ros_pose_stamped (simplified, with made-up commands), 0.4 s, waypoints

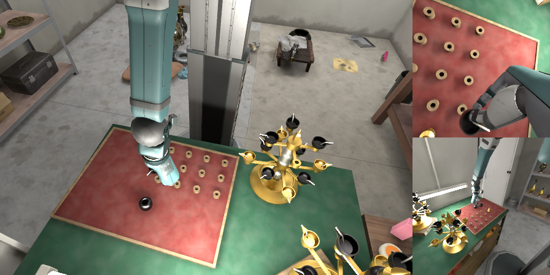R 537 17 92, -26 -55 -80, 34 72 -60, 0, tips 15 38 125, 17 53 126, 6 44 69. Base. Camera 844 251 700, -61 -19 -77, -33 94 3
pose: {position: {x: 0.5374, y: 0.0171, z: 0.0919}, orientation: {x: -0.206, y: -0.926, z: 0.310, w: 0.070}}
gripper: {position: 0.0000}
thumb: {thumb_x: 0.0148, thumb_y: 0.0377, thumb_z: 0.1245}
index: {index_x: 0.0166, index_y: 0.0535, index_z: 0.1260}
middle: {middle_x: 0.0061, middle_y: 0.0439, middle_z: 0.0694}
base: {forward: 0.0000, left: 0.0000, turn_left: 0.000}

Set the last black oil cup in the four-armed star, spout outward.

pose: {position: {x: 0.5244, y: 0.1308, z: 0.1707}, orientation: {x: -0.133, y: -0.938, z: 0.317, w: 0.046}}
thumb: {thumb_x: 0.0151, thumb_y: 0.0408, thumb_z: 0.1238}
index: {index_x: 0.0172, index_y: 0.0494, index_z: 0.1248}
middle: {middle_x: 0.0060, middle_y: 0.0439, middle_z: 0.0693}
